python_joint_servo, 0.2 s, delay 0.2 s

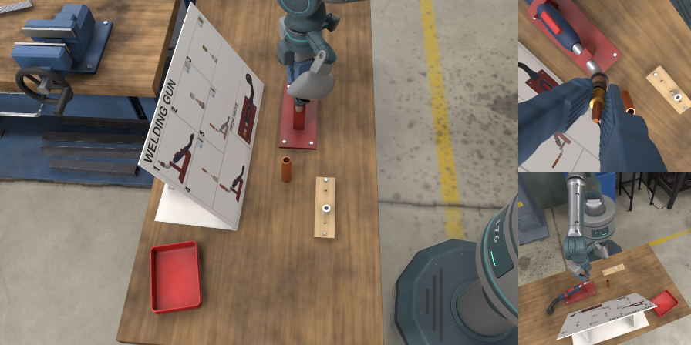R joints 15 36 78 0 67 -49, 639 -163 207, 0 1 -100, -56 83 1, 13. Torso joints 138. Base. Camera 568 440 928, 14 -47 -87, -98 -19 -6
arm.servo_j([0.263, 0.622, 1.358, 0.005, 1.163, -0.857])
arm.gripper.move(0.013)
torso.move(0.138)
base.move(0.000, 0.000, 0.000)

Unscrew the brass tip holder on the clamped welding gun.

arm.servo_j([0.273, 0.617, 1.369, 0.005, 1.161, -1.753])
arm.gripper.move(0.000)
